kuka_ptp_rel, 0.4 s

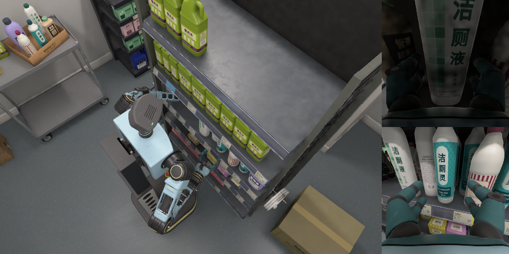R joints -59 19 -8 125 10 26 84, 325 -179 106, 96 27 0, 27 -96 0, 80, tips 18 -48 131, 19 48 131, -19 48 131, -19 -48 131. L joints 34 34 -60 67 106 37 41, 687 263 97, 100 1 0, 1 -100 0, 89, tips 18 53 131, 19 -52 132, -19 -53 132, -19 53 131. Torso joints 734. Base. Camera -140 -624 1655, 28 39 -88, 77 -63 -3

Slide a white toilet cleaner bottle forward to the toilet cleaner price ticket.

R: GRIP(79.9)
L: PTP_REL {A1 0.15, A2 0.04, A3 0.09, A4 -0.31, A5 -0.46, A6 -0.51, A7 0.63}
L: GRIP(82.1)
L: SET_thumb({thumb_x 1.0, thumb_y -5.8, thumb_z 0.0})
L: SET_index({index_x 0.0, index_y 5.1, index_z 0.0})
L: SET_middle({middle_x 0.0, middle_y 5.6, middle_z 0.2})
L: SET_ring({ring_x 0.0, ring_y -4.9, ring_z -0.1})
